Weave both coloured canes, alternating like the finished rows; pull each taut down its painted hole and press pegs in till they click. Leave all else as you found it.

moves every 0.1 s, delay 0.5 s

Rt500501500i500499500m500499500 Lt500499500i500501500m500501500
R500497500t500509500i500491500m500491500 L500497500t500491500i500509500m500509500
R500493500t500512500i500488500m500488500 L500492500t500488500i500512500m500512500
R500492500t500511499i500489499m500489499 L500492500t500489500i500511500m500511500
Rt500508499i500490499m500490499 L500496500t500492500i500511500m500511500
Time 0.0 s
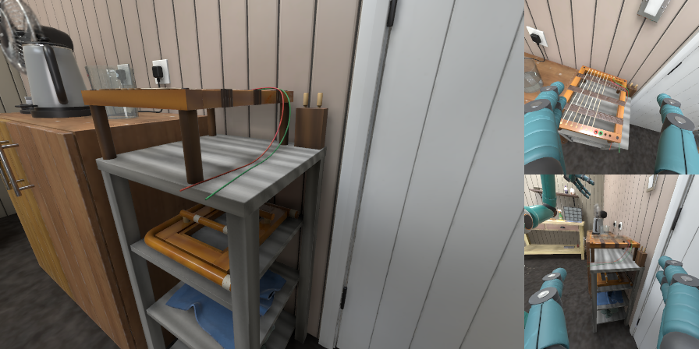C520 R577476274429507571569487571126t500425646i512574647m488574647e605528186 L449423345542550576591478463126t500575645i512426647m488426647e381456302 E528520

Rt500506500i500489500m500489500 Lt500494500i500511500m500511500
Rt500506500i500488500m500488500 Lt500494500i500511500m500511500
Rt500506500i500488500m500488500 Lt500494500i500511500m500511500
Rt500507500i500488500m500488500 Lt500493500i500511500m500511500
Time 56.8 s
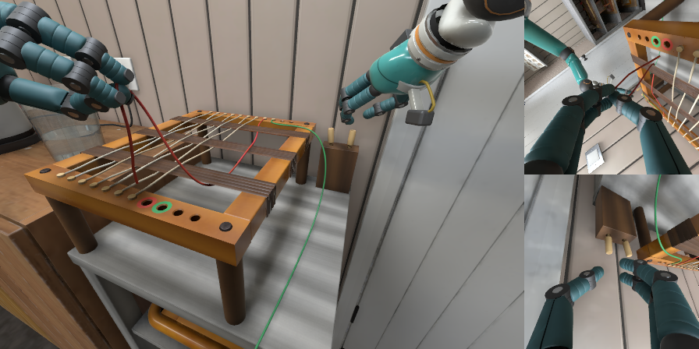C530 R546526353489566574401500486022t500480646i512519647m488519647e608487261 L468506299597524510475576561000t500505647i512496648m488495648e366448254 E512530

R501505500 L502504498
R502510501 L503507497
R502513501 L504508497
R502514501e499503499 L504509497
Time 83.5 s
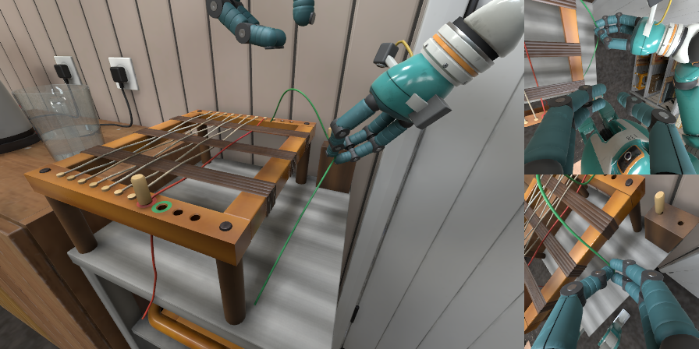C530 R531527329446579531583543536000t500495647i512506647m488505648e602509253 L505493310548586480578448465015t500517645i512484646m488484646e406447298 E512530

R490479510487498509500
R491488508492499506500
R494494505495499503500
R497498502
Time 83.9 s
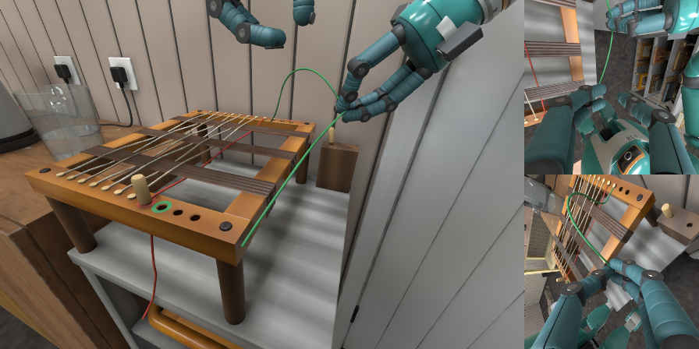C530 R531513331432573512573563527000t500495647i512506647m488505648e599501262 L505493310548586480578448465015t500517645i512484646m488484646e406447298 E512530

R498499501
hold
hold
hold
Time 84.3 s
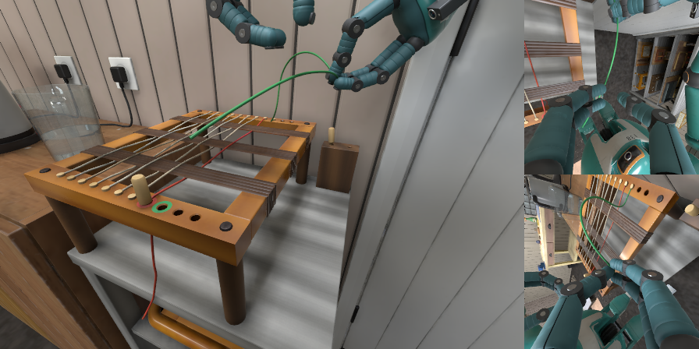C530 R528507334425566500565573518000t500495647i512506647m488505648e593496268 L505493310548586480578448465015t500517645i512484646m488484646e406447298 E512530

hold
hold
hold
hold
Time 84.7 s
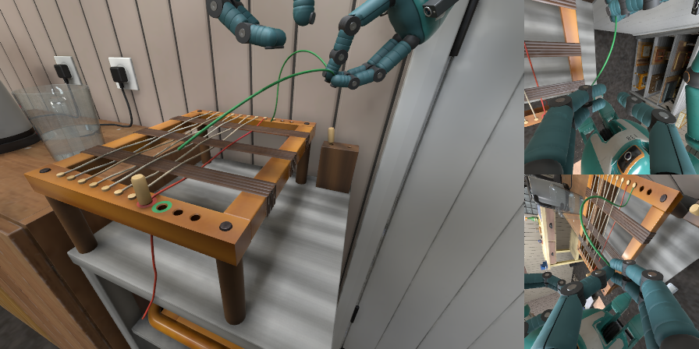C530 R527507334425566499565574518000t500495647i512506647m488505648e592496268 L505493310548586480578448465015t500517645i512484646m488484646e406447298 E512530

hold
hold
hold
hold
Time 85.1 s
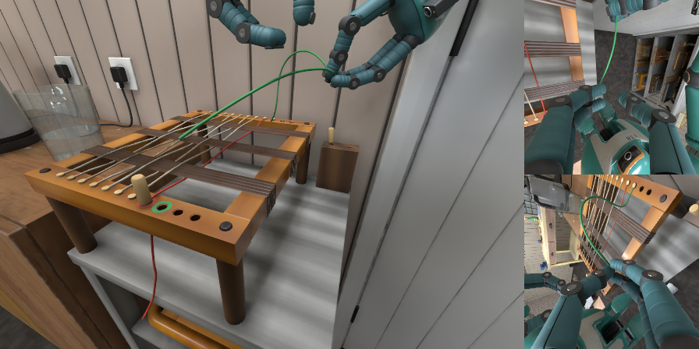C530 R527507334425567500565573518000t500495647i512506647m488505648e592496268 L505493310548586480578448465015t500517645i512484646m488484646e406447298 E512530

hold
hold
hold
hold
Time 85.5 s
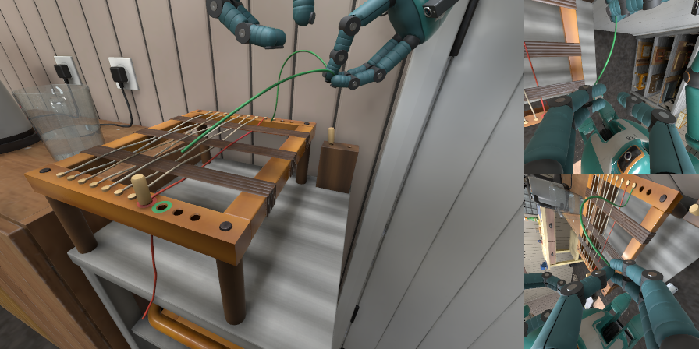C530 R527507334425567500565573518000t500495647i512506647m488505648e592496268 L505493310548586480578448465015t500517645i512484646m488484646e406447298 E512530

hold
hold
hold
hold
